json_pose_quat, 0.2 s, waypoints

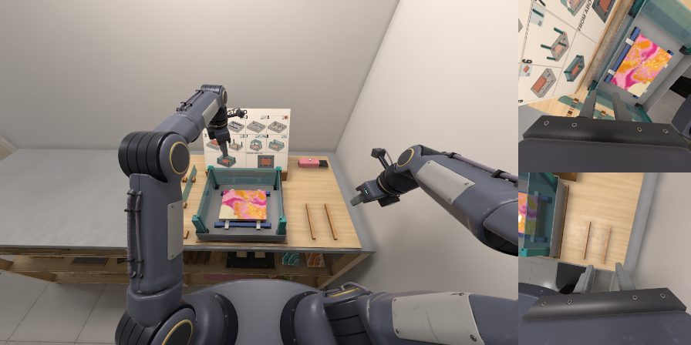R 366 -329 261, 25 7 -97, 26 -97 0, 40. L 602 143 271, 0 0 -100, -92 -39 0, 30. Base. Head 0 47. Camera 52 -1 730, 68 0 -73, 0 -100 0
{"right": {"position": [0.366, -0.329, 0.261], "rotation": [0.016, -0.983, -0.128, -0.130], "gripper": 0.040}, "left": {"position": [0.602, 0.143, 0.271], "rotation": [0.001, -0.834, 0.552, 0.000], "gripper": 0.030}, "base": [0.000, 0.000, 0.000], "head": [-0.001, 0.820]}

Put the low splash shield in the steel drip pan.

{"left": {"position": [0.598, 0.176, 0.271], "rotation": [0.001, -0.877, 0.481, 0.000]}}
